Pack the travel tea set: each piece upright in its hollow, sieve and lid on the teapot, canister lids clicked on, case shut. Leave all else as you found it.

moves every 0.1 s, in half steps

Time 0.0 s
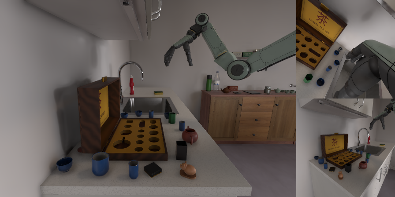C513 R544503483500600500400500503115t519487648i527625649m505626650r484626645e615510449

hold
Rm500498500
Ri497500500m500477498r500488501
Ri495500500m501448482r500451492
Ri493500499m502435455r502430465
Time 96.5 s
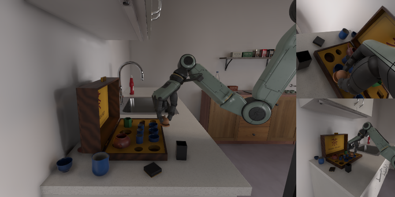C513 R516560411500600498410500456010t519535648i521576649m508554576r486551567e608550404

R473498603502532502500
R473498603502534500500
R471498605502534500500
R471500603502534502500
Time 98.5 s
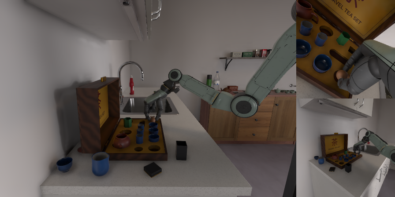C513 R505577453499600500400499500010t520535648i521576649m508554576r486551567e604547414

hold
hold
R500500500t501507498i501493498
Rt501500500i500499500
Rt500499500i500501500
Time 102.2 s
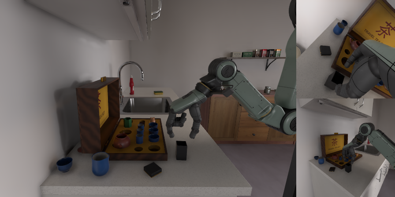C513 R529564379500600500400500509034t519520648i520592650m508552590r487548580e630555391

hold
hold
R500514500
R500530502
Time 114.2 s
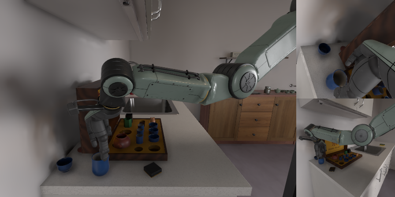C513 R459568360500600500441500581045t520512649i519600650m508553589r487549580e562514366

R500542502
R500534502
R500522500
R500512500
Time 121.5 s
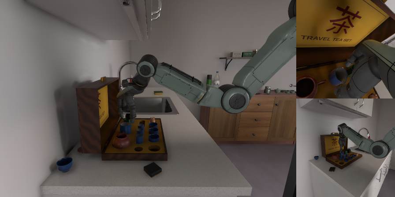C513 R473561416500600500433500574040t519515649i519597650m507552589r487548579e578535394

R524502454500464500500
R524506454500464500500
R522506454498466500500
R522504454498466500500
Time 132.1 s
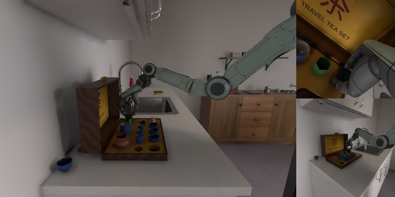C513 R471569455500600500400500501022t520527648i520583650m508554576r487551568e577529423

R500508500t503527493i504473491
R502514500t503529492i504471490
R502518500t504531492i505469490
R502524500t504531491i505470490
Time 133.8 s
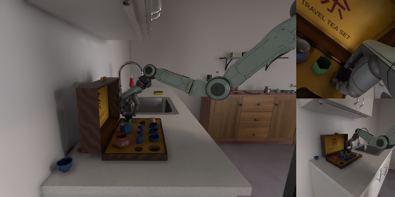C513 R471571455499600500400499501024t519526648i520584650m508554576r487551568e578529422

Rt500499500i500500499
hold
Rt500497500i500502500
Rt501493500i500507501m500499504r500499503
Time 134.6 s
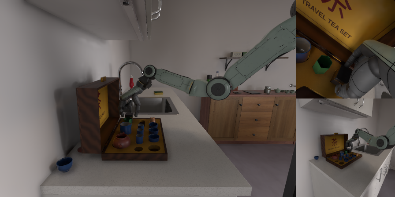C513 R472571455500600500400500501035t520519648i520593650m508552586r487548577e578529422

R500498500t500501500m500501504r500500503
R500486500r500500502
R500474502t500502500i500498500
R501466506t500502500i500497500
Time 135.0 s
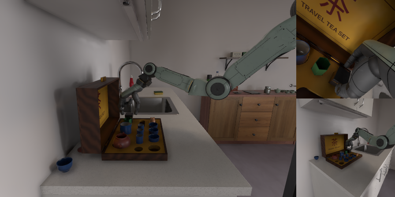C513 R472568455499600500400499501033t520520648i520592650m508553589r487548580e578529423

R505466514500502500500t500510499i501490499m500500498r500501498
R516470543500508500500t499500500i500499500m500500501r500501500
R526478574500512498500t500499500m500500501
R534482589500514498500r500500501
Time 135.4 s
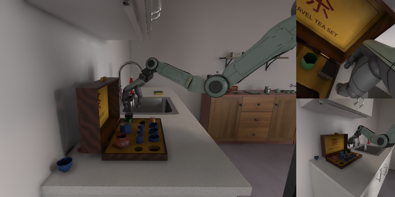C513 R475562464500600500400500506029t519523648i520589650m508553589r487549579e578527427

R536484595500516500500
R536484597500516500500
R534484595500516500500
R534484589500516500500
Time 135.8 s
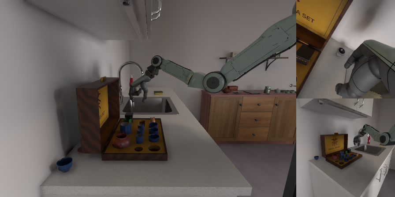C513 R484558488500600499402500520031t520521648i520590650m508553590r487549579e580524436

R531484582500514500500
R523488562502510500500
R516492541502506500500
R508496517
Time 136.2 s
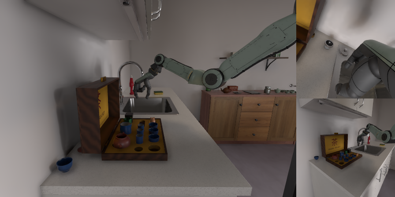C513 R488556501500600499404500526031t520521648i520590650m508553590r487549579e581521443

hold
hold
hold
R500502500500502500500
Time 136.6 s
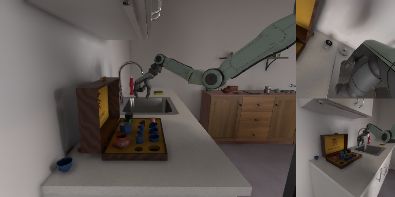C513 R488556500500600500404500527031t520521648i520590650m508553590r487549579e581521443

R500510500e500508500
R500524500e498524500
R500540500e500538500
R498550500e500542498
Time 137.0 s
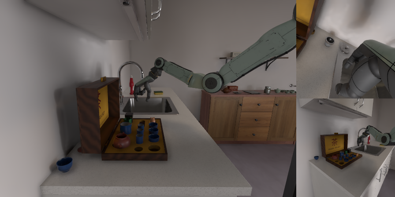C513 R488562501500600500404500527031t520521648i520590650m508553590r487549579e582526443

R500548500e500540500
R500542498e500540500
R500536500e500540500
R500538500e500540500
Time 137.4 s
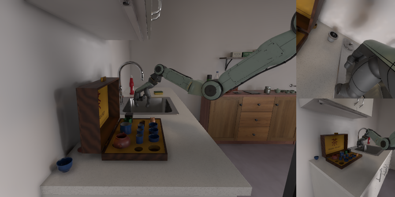C513 R488572501500600500404500527031t520521648i520590650m508553590r487549579e582535443

R500536500e500538500
R502526500e498536502
hold
R500500500
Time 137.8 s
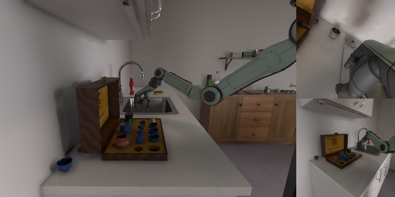C513 R488576501500600500404500527031t520521648i520590650m508553590r487549579e581542443

hold
hold
hold
R488498497494508505500t500498501i500503500
R473494492489516509500t500496501i500504500
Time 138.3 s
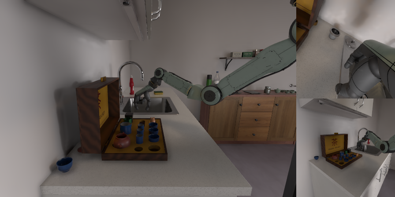C513 R487576500498600498405499530032t520521648i520591650m508553590r487549579e581541443

R465492491487522513500t500497500
R461492489485526515500
R459490489483526517500
R459490489483526517500
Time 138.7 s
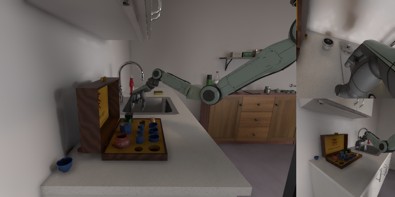C513 R479574498488599489411494545036t520518649i520594650m508553590r487549579e579540442

R459492489483526517500
R459492487483526517500
R461492487483528515500
R461492487483528515500
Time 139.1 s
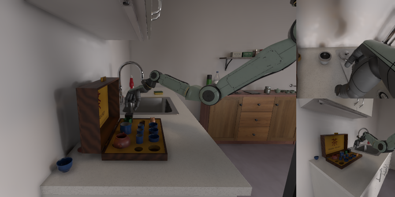C513 R468572495471593479425491565036t520518648i520594650m508553590r487549579e578540439

R459492487485526517500
R459492489485526517500
R461494487483526515500
R461492487483526515500
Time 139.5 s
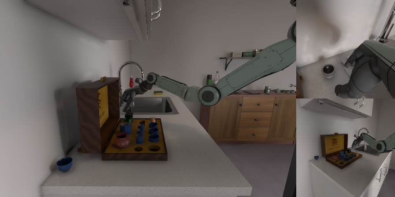C513 R460570492457587476438491578036t520518648i520594650m508553590r487549579e575540436

R459492485485528517500
R459492485485528517500
R461496485483526515500
R461498487483526515500
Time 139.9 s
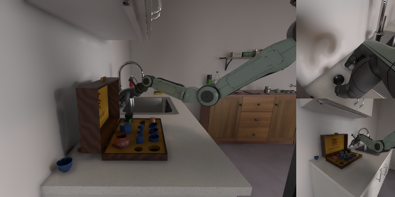C513 R449568489440576476459497591036t520518648i520594650m508553590r487549579e572539433

R471510490489520511500
R485520493495510506500
R496516498
R500506500500502502500
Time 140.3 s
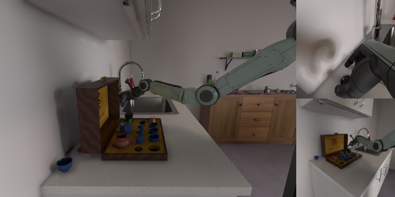C513 R444571488433571477468500595036t520518648i520594650m508553590r487549579e570538431

hold
hold
R502512500
R504524500
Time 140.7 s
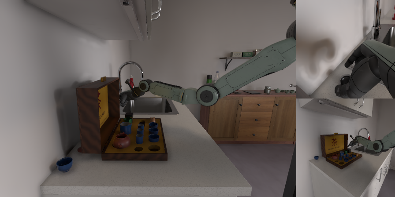C513 R444572488433571478469500595036t520518648i520594650m508553590r487549579e570539431

R502530502
R502530502
R502526500
R502520500
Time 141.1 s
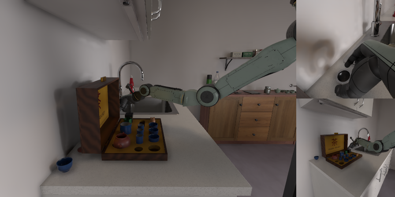C513 R445578488433571478468500595036t520518648i520594650m508553590r487549579e571539431

R500508500
hold
hold
Rt500504500i500497500
Rt500508500i500493500
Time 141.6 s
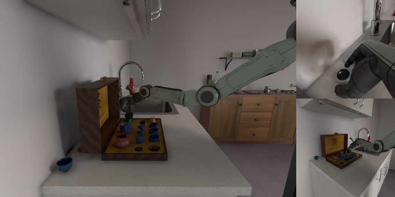C513 R445579488433571478469500595034t520520648i520593650m508553590r487549579e571539431

Rt500511500i500490500
Rt500511500i500489500
Rt500501500i500498500
Rt500504499i501494498m500500497r500500498
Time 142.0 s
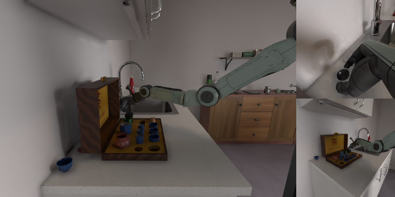C513 R445579488433571478469500595026t519525649i520587651m508553590r487549579e571539431

Rt501509498i502489497m500499496r500500496
Rt501511498
Rt501513498i501488498m500500496r500500497
Rm500500496r500500497
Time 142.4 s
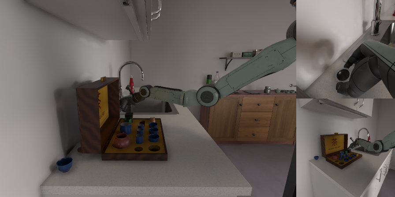C513 R445579488433571478469500595025t520525649i520586650m508552585r487549575e571539431

Rm500500496r500500497
Rm500500496r500500497
Rm500500496r500501497
R502492498
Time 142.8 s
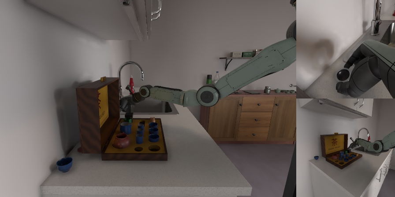C513 R445579488433571478469500595024t520526649i520586650m508552579r487550571e571539431

R504476498m500500497r500501497
R513464491
R530460479m500501498r500501497
R544464472
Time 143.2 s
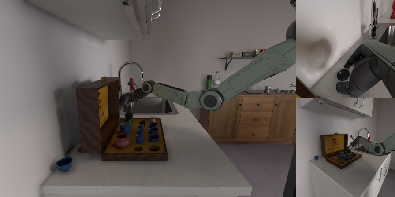C513 R450572485433571478469500595025t520526649i520586650m508553577r487551568e574544429

R551464467
R557462461
R562460454
R564456446
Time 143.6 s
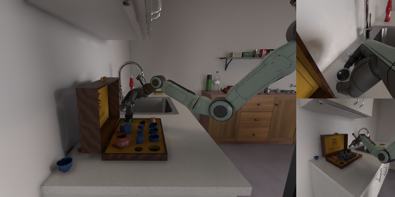C513 R463563476433571479469499595025t520526649i520586650m508553577r487551567e584554423

R559456435
R543460420498498498500
R526468407
R514480400498494498500
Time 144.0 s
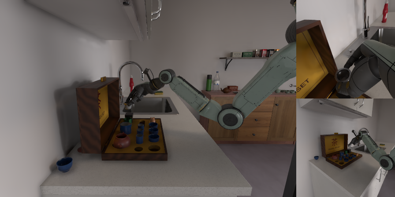C513 R472555458433571478469500595025t520526649i520586650m508553577r487551567e590561414

R505490397498492498500
R499496398498492498500
R497500398498490498500
R497500398498490500500
